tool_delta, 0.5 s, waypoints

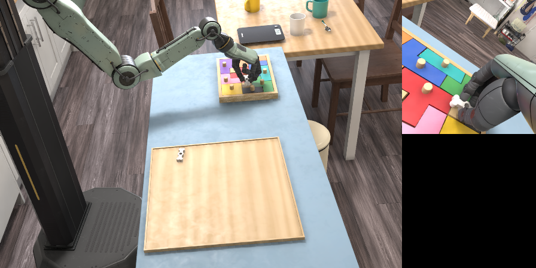R 91 984 1599, 1 100 2, 100 -1 -2, 11, tips 20 40 149, 31 69 150, 8 70 150, -13 51 68. Base. Camera 1848, -5 61 79, 100 9 0

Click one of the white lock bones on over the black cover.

R500499511499501501489t501511497i499495499m500495498r500499500 B500500500
